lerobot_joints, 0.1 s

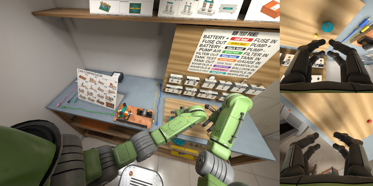R joints 22 -10 70 58 105 165 125, 472 -361 153, 0 0 -100, 73 -68 0, 38, tips 18 -27 146, 18 27 146, -18 26 146, -18 -26 146. L joints -50 18 46 38 7 -109 13, 537 -165 112, 47 17 -86, -34 94 0, 7, tips 18 13 146, 18 -10 146, -18 -11 146, -18 11 146. Torso joints 783. Base. Camera 110 14 768, 65 15 -74, 23 -97 0
{"right_j1.pos": 22.4, "right_j2.pos": -9.8, "right_j3.pos": 70.4, "right_j4.pos": 57.9, "right_j5.pos": 104.7, "right_j6.pos": 165.1, "right_j7.pos": 125.1, "right_grip.pos": 30, "right_thumb_x.pos": 18.1, "right_thumb_y.pos": -27.0, "right_thumb_z.pos": 146.3, "right_index_x.pos": 18.4, "right_index_y.pos": 27.2, "right_index_z.pos": 146.3, "right_middle_x.pos": -18.4, "right_middle_y.pos": 26.2, "right_middle_z.pos": 146.4, "right_ring_x.pos": -18.4, "right_ring_y.pos": -26.4, "right_ring_z.pos": 146.4, "left_j1.pos": -50.1, "left_j2.pos": 17.8, "left_j3.pos": 45.9, "left_j4.pos": 37.5, "left_j5.pos": 7.0, "left_j6.pos": -109.2, "left_j7.pos": 12.6, "left_grip.pos": 6, "left_thumb_x.pos": 18.4, "left_thumb_y.pos": 13.1, "left_thumb_z.pos": 146.3, "left_index_x.pos": 18.4, "left_index_y.pos": -10.0, "left_index_z.pos": 146.4, "left_middle_x.pos": -18.4, "left_middle_y.pos": -10.6, "left_middle_z.pos": 146.0, "left_ring_x.pos": -18.4, "left_ring_y.pos": 10.5, "left_ring_z.pos": 146.0, "t1.pos": 782.5, "forward.pos": 0.0, "left.pos": 0.0, "turn_left.pos": 0.0}

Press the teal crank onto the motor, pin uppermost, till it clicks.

{"right_j1.pos": 22.4, "right_j2.pos": -9.8, "right_j3.pos": 70.4, "right_j4.pos": 57.9, "right_j5.pos": 104.7, "right_j6.pos": 165.1, "right_j7.pos": 125.2, "right_grip.pos": 31, "right_thumb_x.pos": 18.4, "right_thumb_y.pos": -27.2, "right_thumb_z.pos": 147.1, "right_index_x.pos": 18.4, "right_index_y.pos": 27.3, "right_index_z.pos": 146.2, "right_middle_x.pos": -18.4, "right_middle_y.pos": 26.0, "right_middle_z.pos": 146.4, "right_ring_x.pos": -18.4, "right_ring_y.pos": -25.7, "right_ring_z.pos": 146.5, "left_j1.pos": -49.7, "left_j2.pos": 18.8, "left_j3.pos": 42.3, "left_j4.pos": 36.3, "left_j5.pos": 4.5, "left_j6.pos": -104.5, "left_j7.pos": 11.6, "left_grip.pos": 46, "left_thumb_x.pos": 18.4, "left_thumb_y.pos": 37.6, "left_thumb_z.pos": 146.9, "left_index_x.pos": 18.4, "left_index_y.pos": -37.9, "left_index_z.pos": 147.0, "left_middle_x.pos": -18.4, "left_middle_y.pos": -36.9, "left_middle_z.pos": 146.7, "left_ring_x.pos": -18.4, "left_ring_y.pos": 36.9, "left_ring_z.pos": 146.7, "t1.pos": 782.7, "forward.pos": 0.0, "left.pos": 0.3, "turn_left.pos": 0.0}
